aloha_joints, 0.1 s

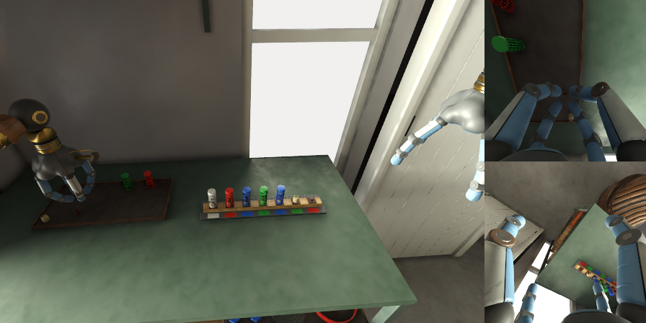R joints 70 105 -76 100 107 -101 -56, 627 -439 312, 0 0 -100, 0 100 0, 195, tips 0 -110 179, 109 0 179, 0 109 179, -109 0 179. L joints 79 85 -83 95 85 -97 70, 614 606 111, 0 0 -100, -58 -82 0, 28, tips 0 24 179, 24 0 179, 0 -24 179, -23 0 178. Torso joints 255. Base. Camera 122 10 663, 79 8 -61, 10 -99 0
[1.385, 1.475, -1.443, 1.656, 1.488, -1.700, 1.215, 0.14, 0.000, 0.024, 0.179, 0.024, 0.000, 0.179, 0.000, -0.024, 0.179, -0.023, 0.000, 0.178, 1.219, 1.824, -1.318, 1.746, 1.870, -1.765, -0.981, 1.00, 0.000, -0.110, 0.179, 0.109, 0.000, 0.179, 0.000, 0.109, 0.179, -0.109, 0.000, 0.179, 0.255, 0.000, 0.000, 0.000]

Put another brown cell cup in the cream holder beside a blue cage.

[1.403, 1.485, -1.452, 1.620, 1.487, -1.689, 1.164, 0.14, 0.000, 0.025, 0.178, 0.024, 0.000, 0.179, 0.000, -0.024, 0.179, -0.023, 0.000, 0.178, 1.218, 1.827, -1.316, 1.743, 1.872, -1.768, -0.982, 1.00, 0.000, -0.110, 0.179, 0.109, 0.000, 0.179, 0.000, 0.109, 0.179, -0.109, 0.000, 0.179, 0.252, 0.000, 0.000, 0.000]
